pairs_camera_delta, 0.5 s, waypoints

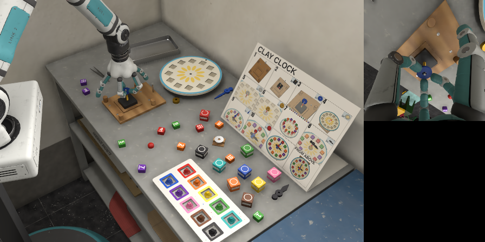R -207 -110 1559, 4 73 69, 48 59 -65, 28, tips 0 -22 132, 97 -31 141, 13 17 133, -13 17 133, -97 -31 141. Base. Camera 1838, -3 -73 -69

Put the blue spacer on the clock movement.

position x=+1 y=+14 z=+14 rotation rx=+0.1 ry=-0.2 rz=+0.1 grip=-4 thumb thumb_x=+0 thumb_y=+2 thumb_z=-1 index index_x=+3 index_y=-1 index_z=-1 middle middle_x=-2 middle_y=-2 middle_z=-2 ring ring_x=+1 ring_y=-2 ring_z=-1 little little_x=-2 little_y=-1 little_z=-1
